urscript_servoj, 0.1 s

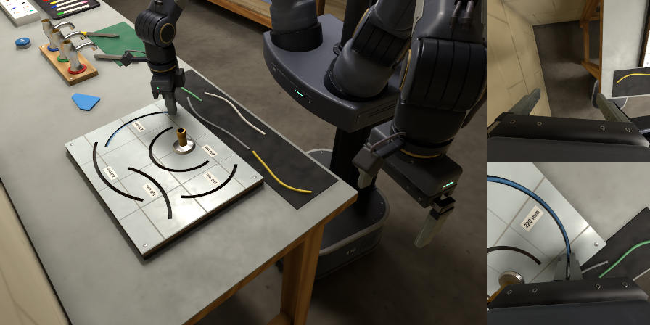R joints -33 55 -18 81 -6 52 55, 519 -22 31, 0 -1 -100, -49 -87 1, 4. L joints 33 19 -14 70 -10 78 -44, 373 581 204, 0 0 -100, 0 -100 0, 110. Torso joints 517. Camera 712 802 666, -30 -63 -72, -89 46 -4
servoj([-0.5692, 0.9664, -0.3068, 1.4204, -0.0972, 0.9134, 0.9542]) # right
rq_move(246) # right
servoj([0.5724, 0.3312, -0.2369, 1.2139, -0.1719, 1.3575, -0.7714]) # left
rq_move(0) # left
set_torso([0.517])

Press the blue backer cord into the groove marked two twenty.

servoj([-0.5712, 0.9652, -0.3079, 1.4221, -0.0979, 0.9132, 0.9552]) # right
rq_move(199) # right
servoj([0.5723, 0.3301, -0.2369, 1.2148, -0.1720, 1.3575, -0.7717]) # left
